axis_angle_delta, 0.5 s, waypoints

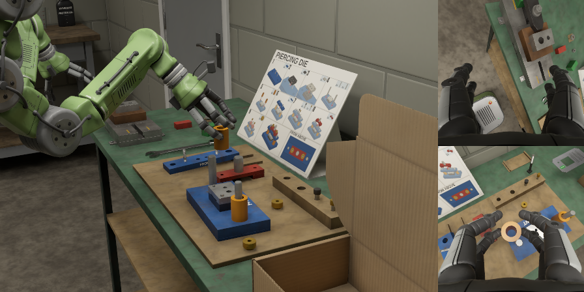R 531 -118 193, 59 -33 -74, -50 -86 -1, 27, tips 18 -21 147, 18 21 147, -18 24 147, -18 -23 147. L 287 522 166, 44 21 -87, 86 -38 34, 126, tips 18 74 147, 18 -74 147, -18 -74 147, -18 74 147. Base. Camera 14 -1324 616, 36 87 -34, 92 -40 -4

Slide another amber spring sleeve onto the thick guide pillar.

right position: -2.9 -0.6 -0.7; rotation: -0.13 -0.09 -0.99 6.1; gripper: 2.7; index: 0.0 0.0 0.0; middle: 0.0 -1.0 -0.3; ring: 0.0 0.9 -0.3
left position: 0.0 0.0 0.0
base: 0.0 0.0 0.0
